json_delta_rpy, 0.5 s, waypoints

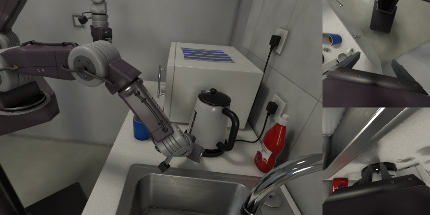R 496 -542 938, 69 18 -70, -26 97 0, 25. L 407 -25 1167, 0 0 -100, 0 100 0, 110. Camera 55 -835 1421, 58 64 -50, 76 -64 6

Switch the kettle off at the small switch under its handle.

{"right": {"position": {"x": -0.6, "y": 0.7, "z": 4.9}, "rotation": {"roll": -1.7, "pitch": 7.0, "yaw": 0.1}, "grip": 0.00}, "left": {"position": {"x": -0.2, "y": 0.3, "z": 0.1}, "rotation": {"roll": -0.1, "pitch": -0.1, "yaw": 0.0}}}
